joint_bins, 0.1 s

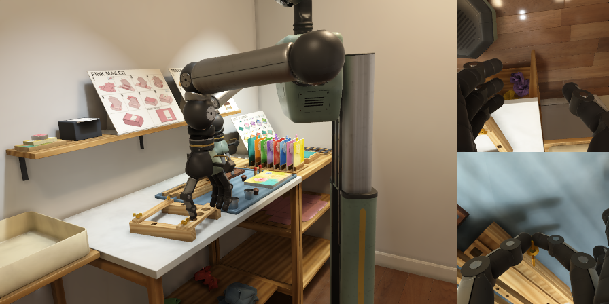R joints 84 69 -113 116 -70 -11 28, 364 -379 109, -10 -4 -99, -29 96 -1, 0, tips 0 -10 144, 23 80 145, 0 6 146, -23 78 145. L joints 108 85 -113 122 -84 -2 -8, 375 433 237, 0 0 -100, 70 71 0, 66, tips 0 43 145, 23 -41 147, 0 -41 147, -23 -41 147. Torso joints 854. Base. Camera 291 1284 560, 3 -98 -21, -100 -1 -6

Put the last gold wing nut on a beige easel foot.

125 115 133 130 126 129 159 1 128 128 128 128 128 128 128 128 128 128 128 128 128 128 128 128 128 128 128 133 128 128 128 128 128 128 128 128 128 128 128 128 128 128 128 128
